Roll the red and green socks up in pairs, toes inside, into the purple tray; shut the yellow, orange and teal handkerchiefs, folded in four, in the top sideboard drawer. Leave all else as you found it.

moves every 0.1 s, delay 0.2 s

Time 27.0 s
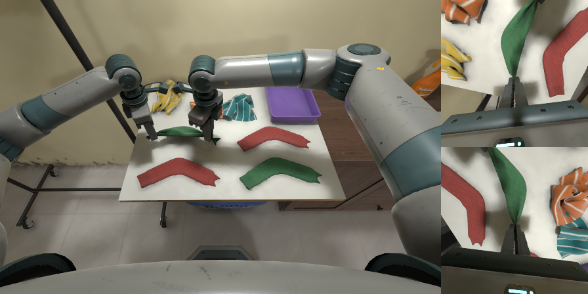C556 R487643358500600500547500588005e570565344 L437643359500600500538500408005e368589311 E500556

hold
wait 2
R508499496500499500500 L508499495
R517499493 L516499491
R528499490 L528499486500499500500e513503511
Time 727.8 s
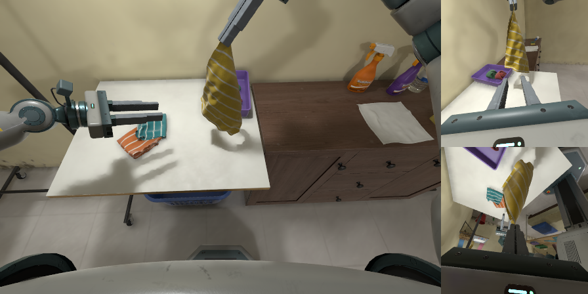C556 R498561366440574469546500411002e600543337 L453604354585535539542500409035e336574266 E500556

hold
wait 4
L502498499
L502496499500500499500
L503494498501501498500
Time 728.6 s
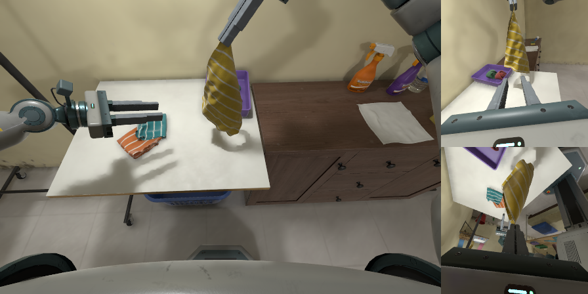C556 R498561366440574469546500411002e600543337 L453604354585535539542500409035e336574266 E500556

L504492498502501497500
L505491498502501497500e501502502
L505489499502501496500e501500503
L505486499503501495500e501499503
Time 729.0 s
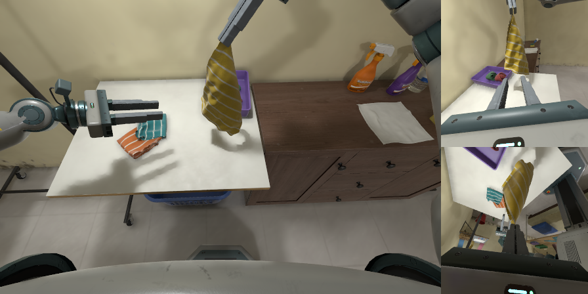C556 R498561366440574469546500411002e600543337 L454602353587532539541500409035e337575266 E500556

L505485500504501495500e501502502
L505483500504500494500e501501502
L505482502504500494500e500501502
L504481503504499493500e500500502
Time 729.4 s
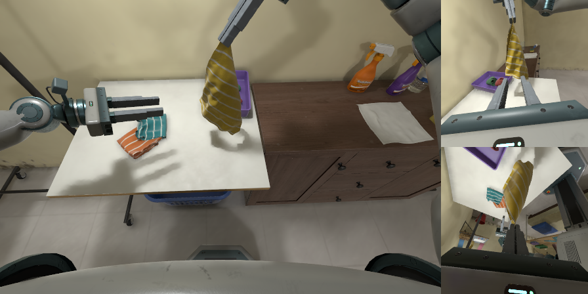C556 R498561366440574469546500411002e600543337 L456597354589525539540501408035e337574267 E500556

L503480504505499493500e501502502
L501479506505498493500e501504501
L500480507505497493500e501503501
L498480509505495493500e502503502
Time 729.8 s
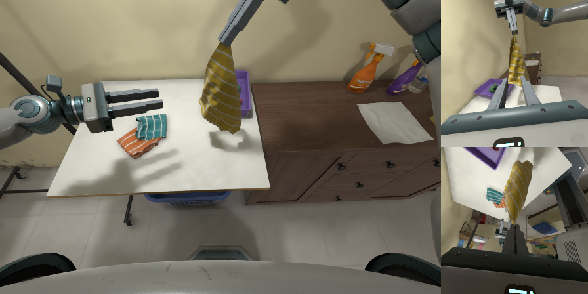C556 R498561366440574469546500411002e600543337 L456591355590515541541503409035e336574267 E500556

L497482511505494494500e501501502
L495483512505494494500e501502502
L494485514504493495500e501502502
L492488515503492496500e501502502
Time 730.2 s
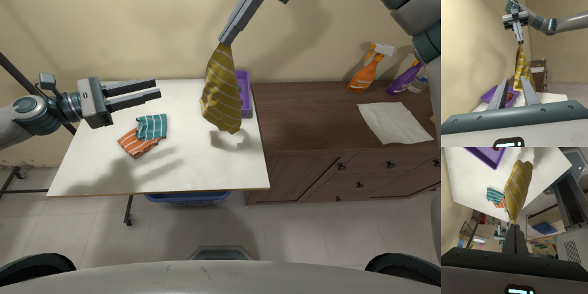C556 R498561366440574469546500411002e600543337 L455585359588506547547504412035e336574267 E500556

L491491516502491497500e501501502
L490494516502491499500e501501502
L490498515501491500500e501501502
L490502514500492501500
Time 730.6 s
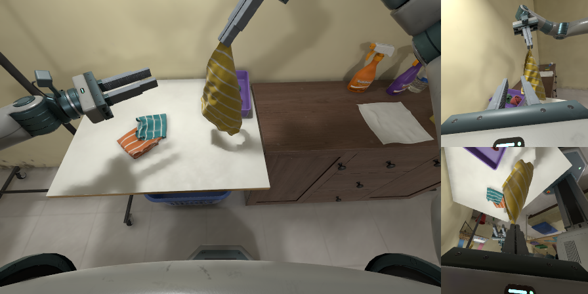C556 R498561366440574469546500411002e600543337 L452581365583501556555505417035e336574267 E500556

L490505513499492502500
L490508512498492503500
L491511510497493505500
L492515507496494506500e501499503
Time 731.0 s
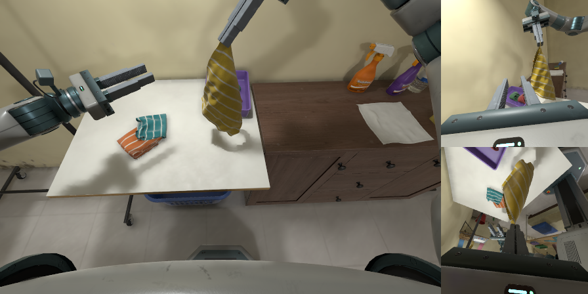C556 R498561366440574469546500411002e600543337 L448583370577503563563505423035e337575266 E500556

L493517505495496506500e500499502
L495520501494497507500e501503501
L497521499494499507500e501501502
L500521495494501507500e501500503
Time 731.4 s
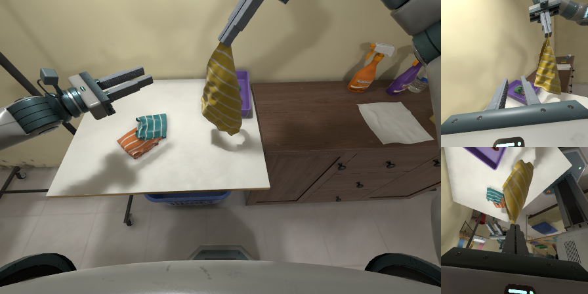C556 R499561366440574469546500411002e600543337 L445588373573511567567506426035e336574266 E500556

L502520492494502507500e501499503
L504518490494503507500e501500503
L505517487494504506500e501499503
L507516485494506505500e501501503
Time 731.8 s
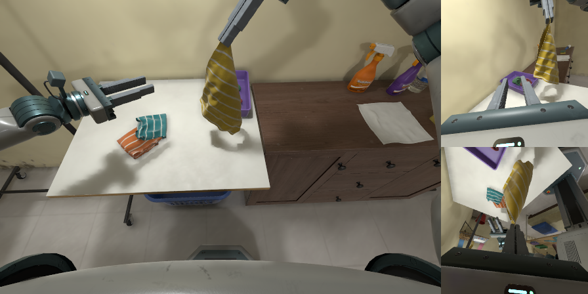C556 R498561366440574469546500411002e600543337 L445597371573524564565506424035e336574266 E500556

L508514484495507505500e501501503
L509512483496507504500e501500503
L510509483496507503500e501501503
L510507482496508502500
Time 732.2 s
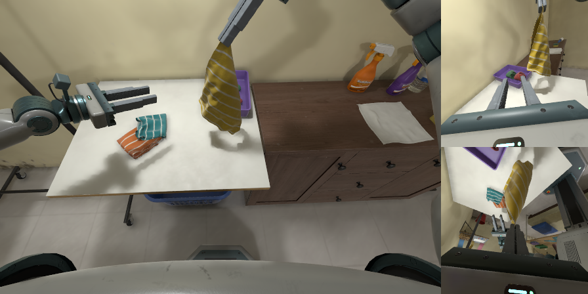C556 R499561366440574469546500411002e600543337 L447602366576531557559504419035e336573267 E500556

L510505483497508502500
L509503483498508501500
L509502484498507501500
L508501485498507500500
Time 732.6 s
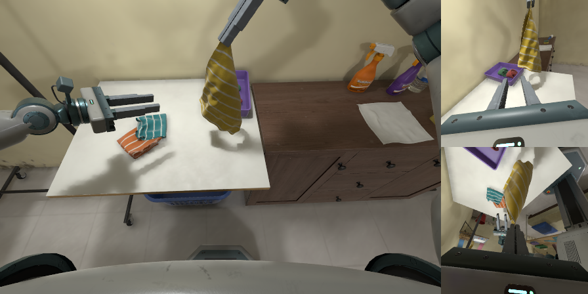C556 R498561366440574469546500411002e600543337 L450604361580534549552502414035e336573267 E500556

L508500486499506500500e502502503
L507499488499505499500e501499503
L506498490499504499500
L505498492499504499500
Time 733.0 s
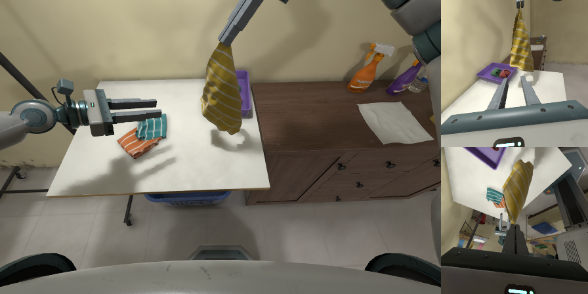C556 R498561366440574469546500411002e600543337 L452604356583535543545501411035e336574267 E500556

L504498494500503500500
L503498495
L502499496500501500500
hold
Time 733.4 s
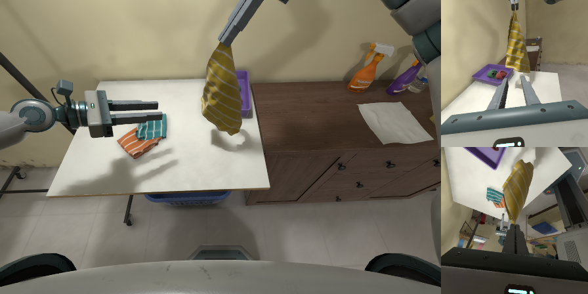C556 R498561366440574469546500411002e600543337 L453604354585535539542500409035e336573267 E500556

hold
hold
R501499497500499500500 L503499499500502500500
R501499495500498500500 L504499499500505501500
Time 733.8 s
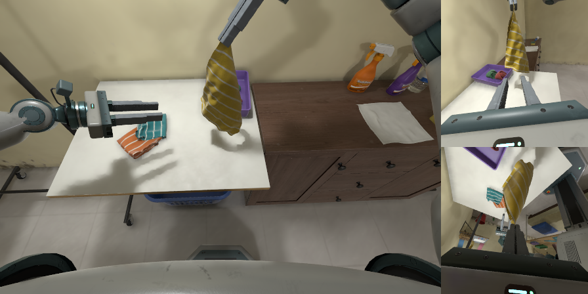C556 R498561366440574469546500411002e600543337 L453604354585535539542500409035e336574267 E500556

R501499493500497500500 L506499500500508501500
R501499491500497500500 L507499499500510501500
R502499490500496500500 L508499499500512500500
R502499489500496500500 L509499498500513500500
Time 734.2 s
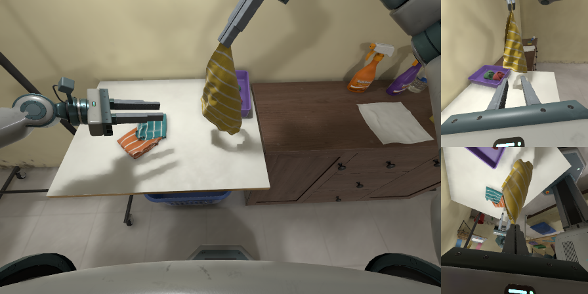C556 R498561364441574467549500413002e600543337 L454604354588535532534500406035e338576269 E500556

R502499489500496500500 L508499498501513500500
R501499489500496500500 L508498499501512500500
R501499489500495500500 L508498499500512500500
R501499489500495500500 L508499499500512501500
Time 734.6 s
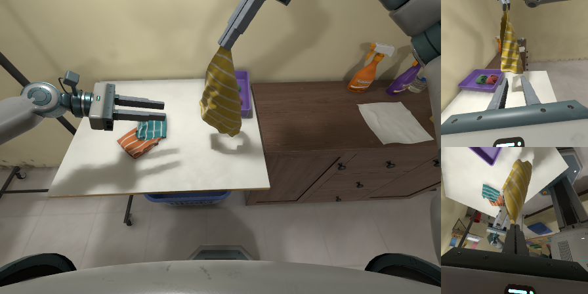C556 R499561361443574465553500415002e600543337 L457604354592535518519500402035e341582275 E500556

R502499489500495500500 L508499499500513501500
R502499489499496500500 L507499498500513501500e514508524
R502499489499496500500 L507499498500513500500e515507525
R501499489500496500500 L507499498500512501500
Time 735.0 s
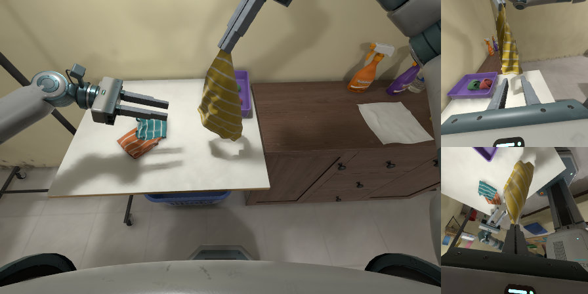C556 R499561358445574461558500418002e599543337 L459604354593536504504500400035e346586282 E500556

R501499489500496500500 L508499499500512501500
R501499489500495500500 L507499499501512501500
R502499489500495500500 L507499499501513500500
R502499489500495500500 L507499498500513500500
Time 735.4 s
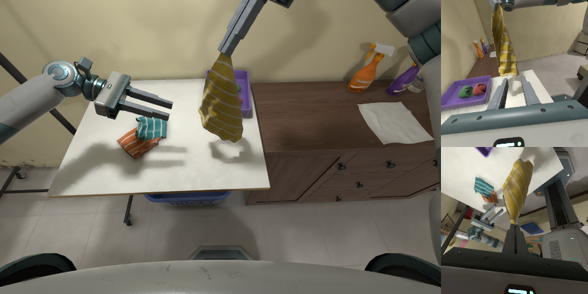C556 R499561354447574458562500421002e599544337 L461604353593536490489500401035e351588290 E500556

R502499489500496500500 L506499498500513501500
R501499489500496500500 L506499499500512501500
R501499489500496500500 L506499499500512501500
R501499489500495500500 L506499499500512501500
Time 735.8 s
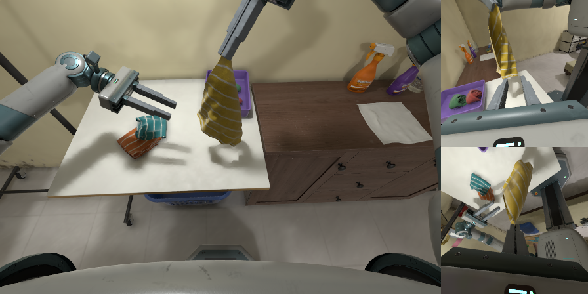C556 R499561351450574456566500425002e598544337 L463604353590536476474501404035e357589298 E500556

R502500489500495500500 L506499499500513501500
R502500489500495500500 L506499499500513501500
R502499489500496500500 L506499499500513500500
R502499489500496500500 L506499498501512500500
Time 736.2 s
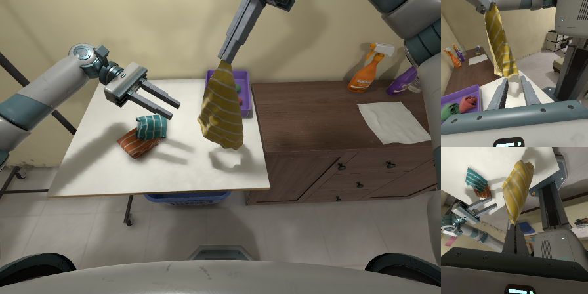C556 R499561347452574453570500429002e598544338 L465604353585537462459500409035e364590306 E500556

R501499490500496500500 L505499498501512501500
R501499490500495500500 L505499499500512501500
R501499489499495500500 L505499499500513501500e525494525
R501499489499496500500 L505499499500513501500
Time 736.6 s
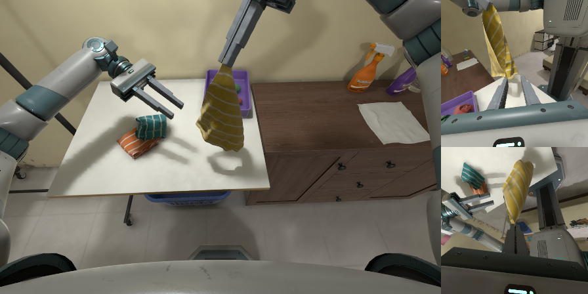C556 R499561344455574451574500432002e597545338 L466604353578537450446500416035e371590313 E500556

R501499489500496500500 L505499499501513501500
R502499489500496500500 L505499499501512501500
R502499491500496500500 L504499499500510500500
R501499493500497500500 L503499499500508500500
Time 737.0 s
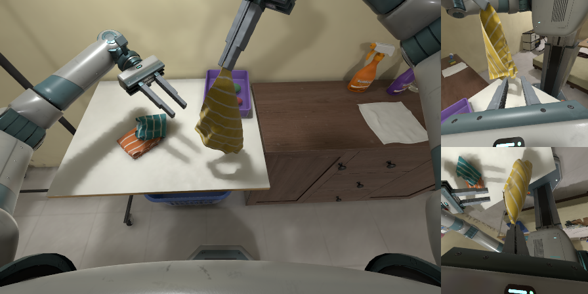C556 R499561340458574448577499436002e596545338 L468604353568538438433500426035e379588321 E500556

hold
R500499497
hold
hold
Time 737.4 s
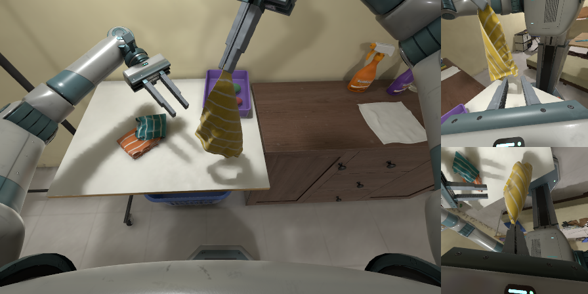C556 R499561339459574447578499438002e596545338 L469604353565538434429500430035e383588324 E500556

hold
hold
hold
hold
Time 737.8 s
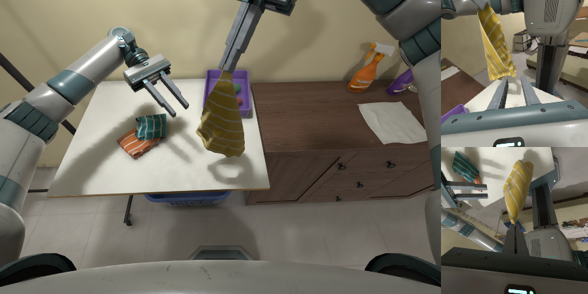C556 R499561339459574447578499438002e596545338 L469604353565538434429500430035e383588324 E500556

hold
hold
hold
hold
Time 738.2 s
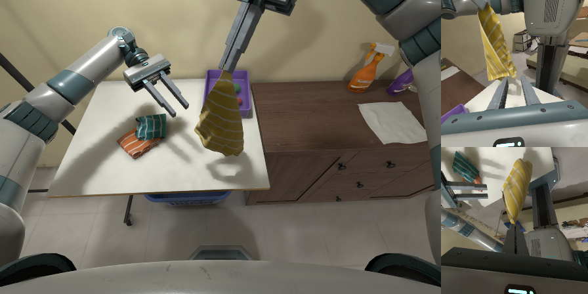C556 R499561339459574447578499438002e596545338 L469604353565538434429500430035e383588324 E500556

hold
hold
hold
hold
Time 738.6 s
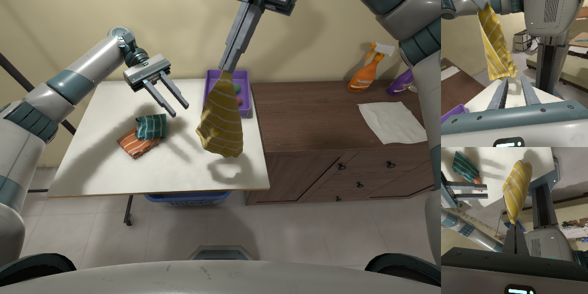C556 R499561339459574447578499438002e596545338 L469604353565538434429500430035e383588324 E500556

hold
hold
hold
hold
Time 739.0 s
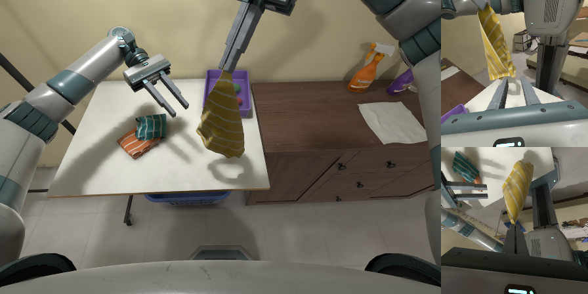C556 R499561339459574447578499438002e596545338 L469604353565538434429500430035e383588324 E500556

hold
hold
hold
hold
